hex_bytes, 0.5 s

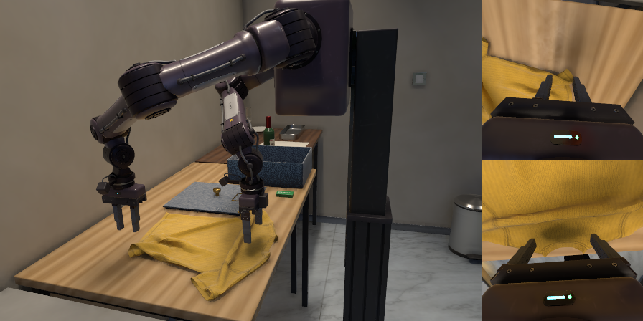R 17 492 984, 1 100 0, 31 -1 95, 110. L -333 440 929, 0 100 0, -95 0 31, 40. Base. Camera 1333, -1 27 96, 100 4 0

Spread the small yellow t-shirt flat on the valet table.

7FA80482F80080080000979F8207FF8047F3A338B0800800800
